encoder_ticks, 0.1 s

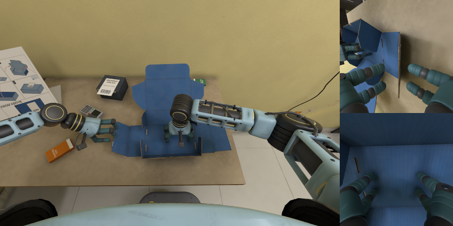R joints 56 25 -83 102 58 -89 -16, 388 -37 17, 0 0 -100, -3 100 0, 78, tips 18 -47 131, 19 47 131, -19 47 131, -19 -47 131. L joints 44 81 -73 112 118 -48 -80, 376 227 60, 4 -67 -74, -3 74 -67, 36, tips 19 26 110, 19 -26 110, -19 -26 110, -19 26 110. Torso joints 673. Base. Head 0 56. Camera 121 2 602, 56 0 -83, 0 -100 0
2683,2332,1107,3208,2712,1041,1861,78,18,-47,131,19,47,131,-19,47,131,-19,-47,131,2548,2967,1214,3318,3386,1500,1136,36,19,26,110,19,-26,110,-19,-26,110,-19,26,110,673,0,0,2048,2047,2684

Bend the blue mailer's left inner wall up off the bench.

2676,2329,1099,3196,2703,1052,1858,78,18,-46,131,19,48,132,-19,47,132,-19,-49,132,2546,2971,1214,3319,3394,1500,1129,37,19,27,111,19,-27,111,-19,-27,111,-19,27,111,672,0,0,2048,2046,2684
